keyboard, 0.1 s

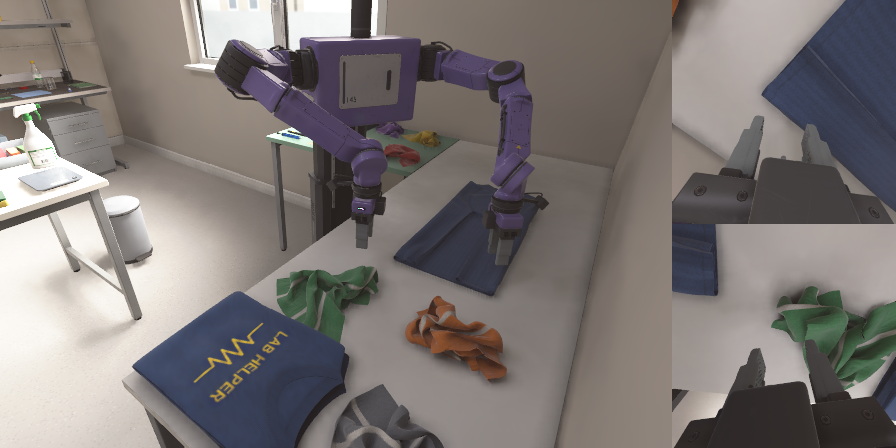R 74 509 803, 0 100 0, -28 0 -96, 48. L 405 534 767, 4 100 -8, 4 8 100, 46. Base. Camera 1416, 0 50 86, 100 0 0

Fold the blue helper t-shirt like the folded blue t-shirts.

R> d13 f3 w8 e2 x3 L> a4 f4 i1 e3 l1
